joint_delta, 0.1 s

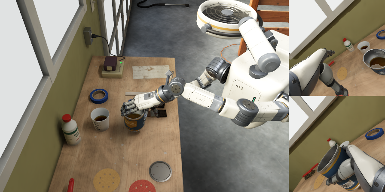R joints -27 23 23 119 -5 -17 115, 442 -371 135, 93 34 -18, 36 -93 9, 96, tips 17 -11 123, 21 109 122, 3 106 126, -13 107 121, -29 105 102. L joints 108 -17 -84 46 83 -57 25, 520 -239 317, 15 -14 -98, -72 67 -20, 96, tips 15 24 116, 21 -119 118, 4 -119 118, -13 -119 114, -28 -114 95. Torso joints 628. Camera 988 301 1119, -48 -53 -70, -74 67 0

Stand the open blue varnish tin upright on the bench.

R479526466486540569510493t499536504i500484504m501483500r501495501l500498501 L500501500501500500501500t500500500i501498497m500500500r500500500l500500499
